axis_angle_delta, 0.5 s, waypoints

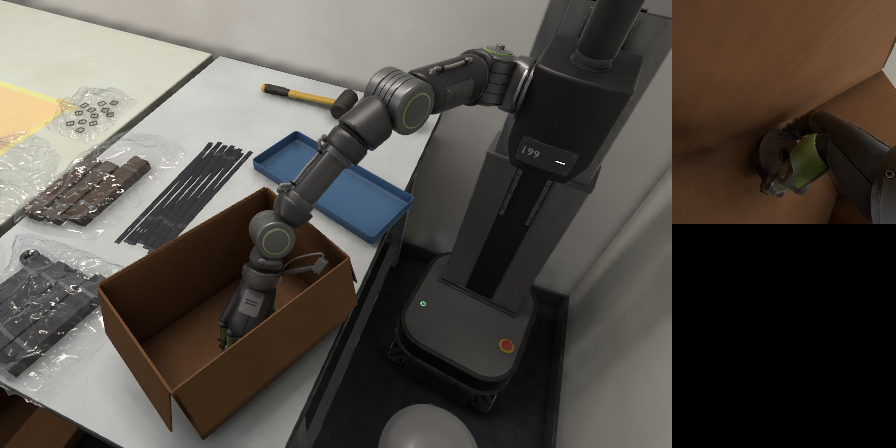R 659 -305 52, 0 -7 -100, 98 22 -2, 72, tips 16 6 114, 25 93 112, 6 94 114, -12 87 111, -29 87 96. Camera 905 -10 797, -57 -33 -75, -52 85 2

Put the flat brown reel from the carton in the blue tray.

position: -6.7 -4.8 16.3; rotation: 0.05 -0.18 0.98 2.1; gripper: 5.6; thumb: 0.3 2.9 -0.2; index: -0.1 -1.1 0.2; middle: 0.0 -1.4 0.0; ring: 0.0 0.0 0.0; little: 0.0 0.0 0.0
